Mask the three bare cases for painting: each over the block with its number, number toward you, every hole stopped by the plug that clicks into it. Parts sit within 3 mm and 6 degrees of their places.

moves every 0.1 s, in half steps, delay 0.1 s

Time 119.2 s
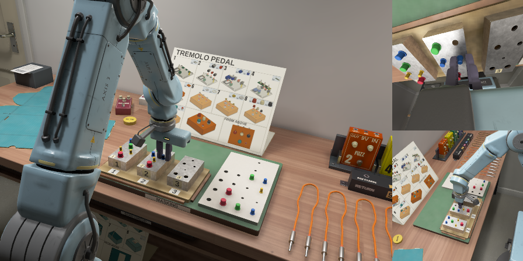C528 R486628445500600500592500461014e469515394

R497474501
R513464499
R539466496
R568474493499500502504
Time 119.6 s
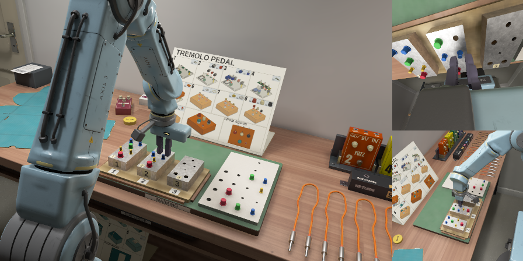C528 R487623445500600500592500461014e468513391

R586482491
R596492491500500500500
R601498491
R600500489
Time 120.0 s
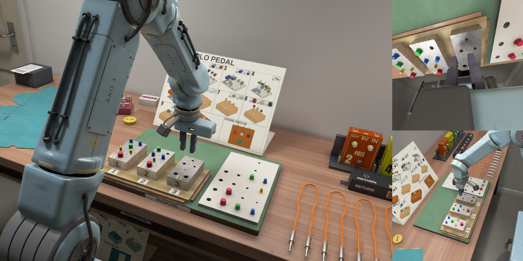C528 R505619443500600500592500461018e476513389

R600502489
R599506490
R599516490
R593530491
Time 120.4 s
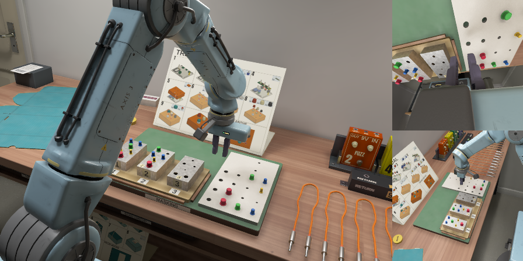C528 R527620441500600500592500461018e487518390

R583546492
R565548494
R544538496
R526524498
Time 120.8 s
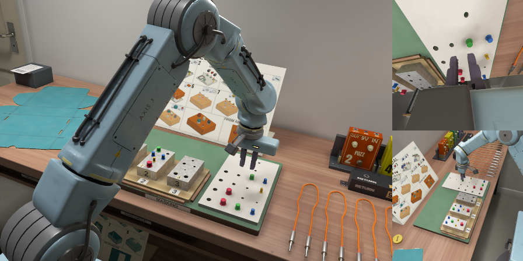C528 R545628439499600500592500461018e500526393

R510512500
R503502499
hold
hold
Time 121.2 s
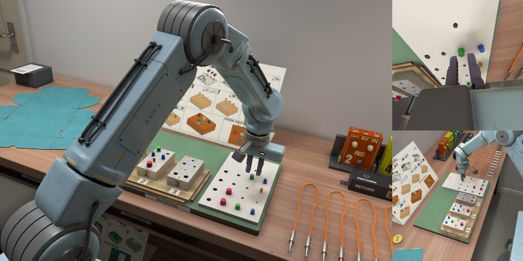C528 R548631439500600500592500461018e503529394

hold
R500516500
R502530501
R502526501
R501512498501500498483
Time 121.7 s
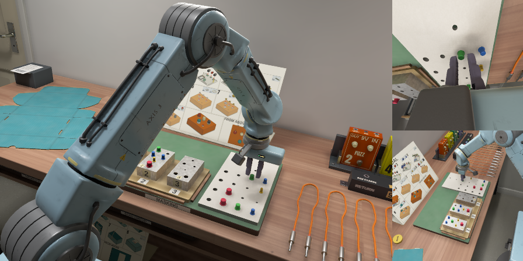C528 R549635439500600500592500461018e504530395

R501504498
R503500499500500500500
hold
R502500501
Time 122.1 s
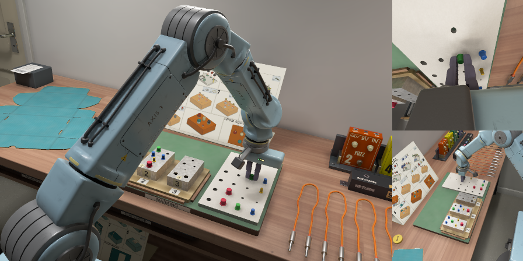C528 R549636439500600500592500461010e504531395

hold
hold
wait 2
R502494501502500504500
R503490499505500511500
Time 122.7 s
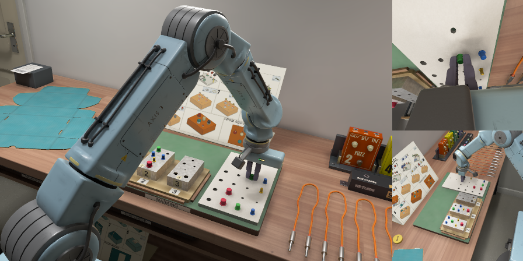C528 R549636439500600500592500461010e504531396

R503486499505500511500
R503484499504500508500
R503484499504500505500
hold
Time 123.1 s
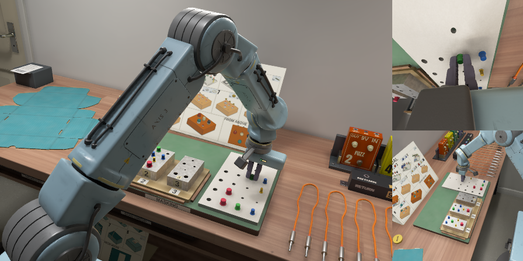C528 R549636439493600502592507461010e507531393

hold
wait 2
R503484499502500501500
hold
R503484499502500501500
